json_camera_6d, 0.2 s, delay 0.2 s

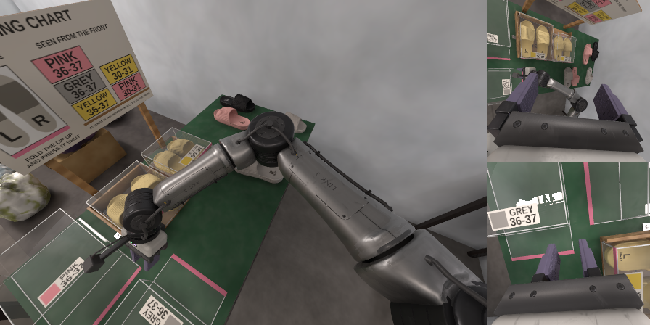R -261 254 456, -23 86 45, -88 -38 28, 34. L -339 -81 66, -6 -4 100, 45 -90 -1, 94. Base. Head -36 52. Camera 656, 0 -62 -79
{"right": {"position": [-0.261, 0.254, 0.456], "rotation": [-0.412, 0.333, -0.848, -0.883, -0.377, 0.281], "gripper": 0.034}, "left": {"position": [-0.339, -0.081, 0.066], "rotation": [-0.894, -0.444, -0.066, 0.445, -0.895, -0.008], "gripper": 0.094}, "base": [0.000, 0.000, 0.000], "head": [-0.628, 0.906]}

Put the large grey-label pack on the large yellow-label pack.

{"right": {"position": [-0.264, 0.267, 0.463], "rotation": [-0.428, 0.325, -0.843, -0.875, -0.383, 0.297], "gripper": 0.034}, "left": {"position": [-0.339, -0.081, 0.066], "rotation": [-0.894, -0.444, -0.066, 0.445, -0.895, -0.008], "gripper": 0.094}, "base": [0.000, 0.000, 0.000], "head": [-0.628, 0.909]}
